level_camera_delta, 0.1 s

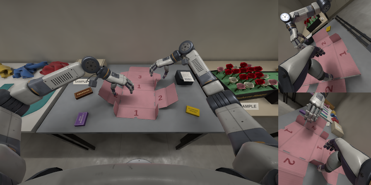R 129 421 507, -15 99 -4, -98 -14 14, 71, tips 15 5 124, 21 90 125, 4 92 125, -12 92 122, -28 96 107. L -95 426 361, 7 100 -1, -99 7 -12, 83, tips 15 1 124, 21 -96 125, 4 -99 125, -12 -101 122, -28 -100 104. Base. Head 0 50. Camera 563, 0 76 65, 100 0 0

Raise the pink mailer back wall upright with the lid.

R499511505493491494479t500512500i500488500m500488500r500488500l501489502 L533516521499494514489t500493500i500504500m500506500r500504500l500503502 B500500500 E499500
